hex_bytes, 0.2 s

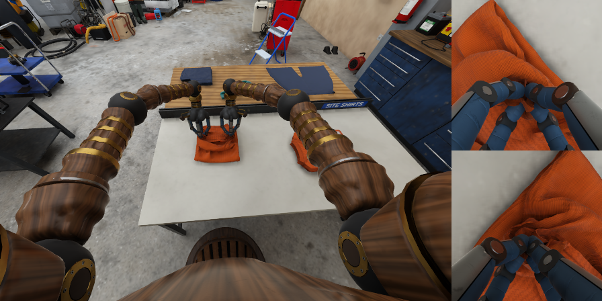R 36 743 657, 4 92 -38, -100 2 -5, 5, tips 0 -7 180, 6 4 182, -6 18 179, -17 0 175. L -161 744 642, 5 92 -38, -100 3 -5, 5, tips 0 9 179, 14 -3 179, -1 -15 176, -16 -1 175. Base. Head -5 55. Camera 816, 0 82 57, 100 0 0

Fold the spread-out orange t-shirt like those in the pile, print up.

7A0804842800800800FFF80080080080080080080080080080080080079D803843800800800FFF800800800800800800800800800800800800800800800800800
